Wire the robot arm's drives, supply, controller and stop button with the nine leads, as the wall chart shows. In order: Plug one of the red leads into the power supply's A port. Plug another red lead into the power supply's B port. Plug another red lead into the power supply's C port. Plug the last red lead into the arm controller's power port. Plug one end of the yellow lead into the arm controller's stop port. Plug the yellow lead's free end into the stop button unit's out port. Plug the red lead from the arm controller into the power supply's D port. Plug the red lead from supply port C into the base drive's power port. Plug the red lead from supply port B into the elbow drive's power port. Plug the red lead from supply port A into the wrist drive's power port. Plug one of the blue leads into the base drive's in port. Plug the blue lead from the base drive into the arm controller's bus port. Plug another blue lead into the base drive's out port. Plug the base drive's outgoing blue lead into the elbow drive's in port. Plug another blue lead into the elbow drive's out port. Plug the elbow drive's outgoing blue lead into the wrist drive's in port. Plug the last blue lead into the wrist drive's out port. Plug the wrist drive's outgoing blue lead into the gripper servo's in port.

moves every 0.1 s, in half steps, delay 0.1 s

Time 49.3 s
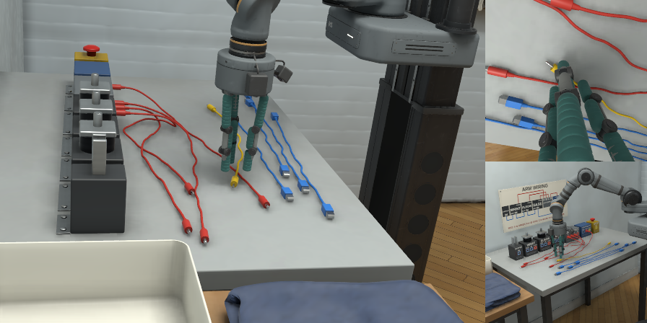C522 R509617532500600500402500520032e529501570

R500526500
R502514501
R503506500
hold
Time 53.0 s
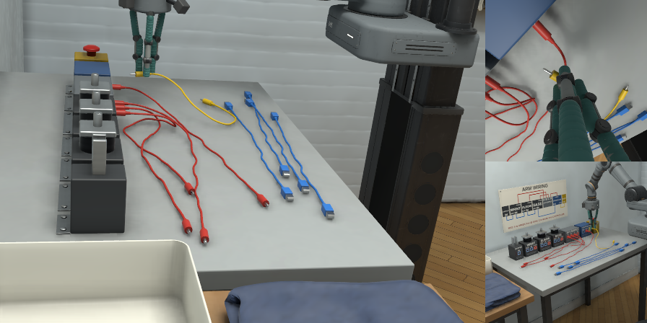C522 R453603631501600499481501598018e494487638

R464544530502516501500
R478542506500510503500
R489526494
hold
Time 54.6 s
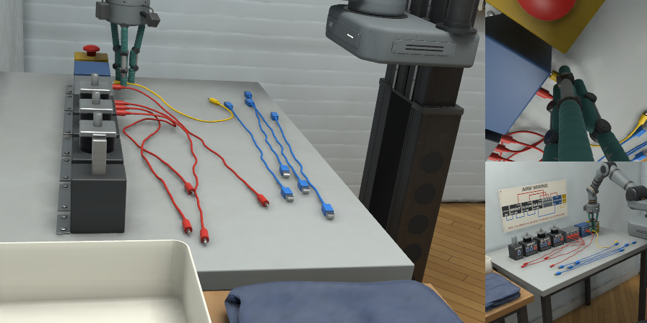C522 R441613638501600500498500600018e485499642

R484500498
R484500498500500503500
R484500498
R480500497
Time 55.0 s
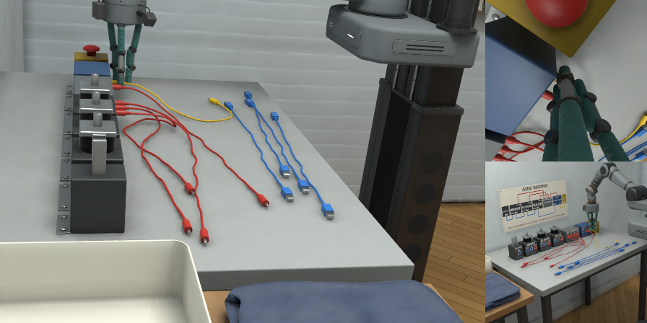C522 R440613638501600500498500600018e484501642

R477500497
R474500495
R471500495
R497502500500500500500
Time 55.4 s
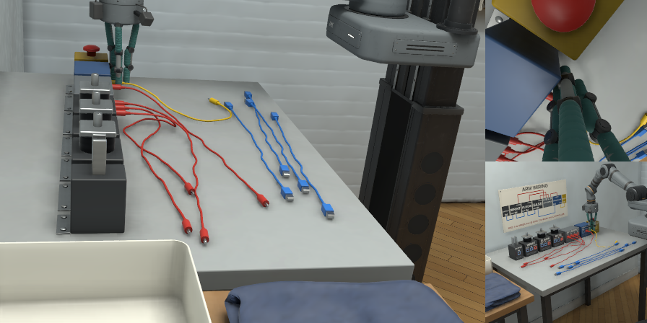C522 R438613638502600500498500600018e483503642

R497502500500500503500
hold
hold
hold
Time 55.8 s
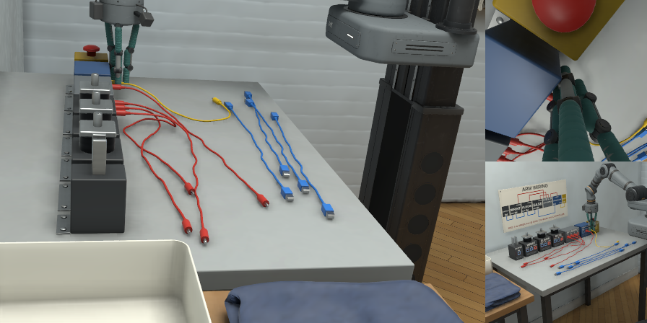C522 R438613638501600500499500600018e483502642

hold
R499500502500498503500
R502500501
hold
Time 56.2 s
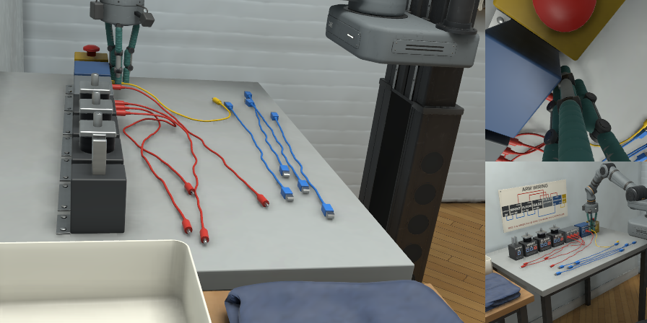C522 R438613638500600500498500600018e483501642

hold
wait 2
R502498501498502499510
R502496501498502499505
R506480502
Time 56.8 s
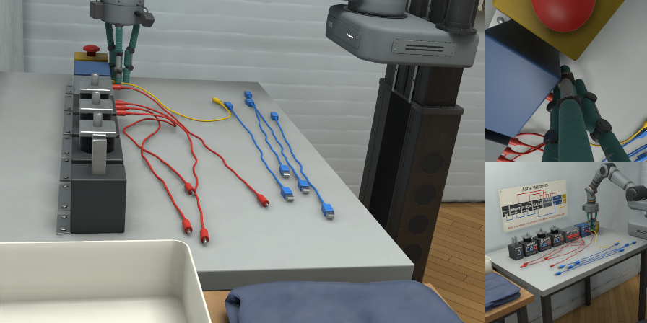C522 R438613638500600500498500600019e484501642

R512464501
R526458505500502500500
R539460508500508500500
R549472512500518500500
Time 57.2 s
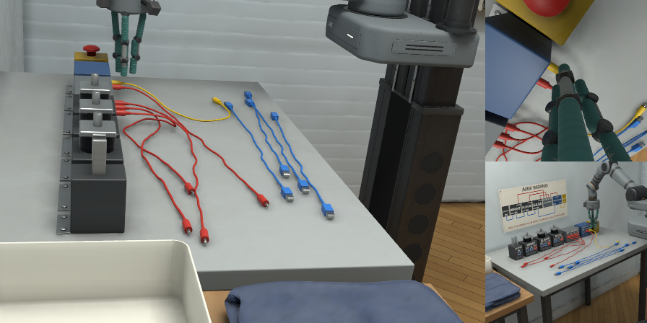C522 R443605639500600500500500600023e487495643

R557484514500528500500
R569494518500540497500
R586496523500550497500
R600498527500558500500
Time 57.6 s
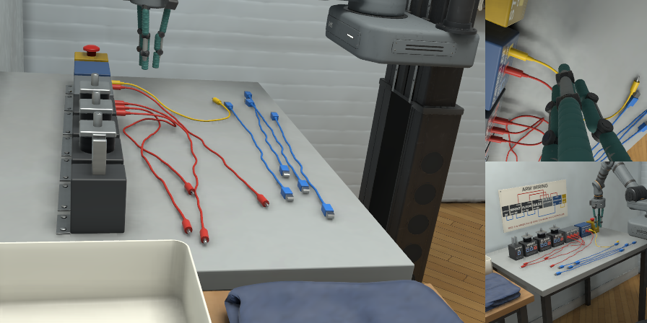C522 R457602643500600499525501597023e495485644

R612500532500566500500
R617500532500568497500
R611500530500564497500
R599502526501556496500
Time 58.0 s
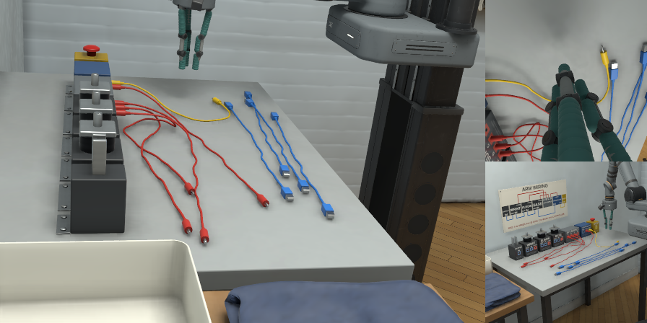C522 R481602649498600499568502573023e507476647

R582500521501546496500
R565500518500536497500e533492503
R549502515500528497500e532500495
R528502506500516497500
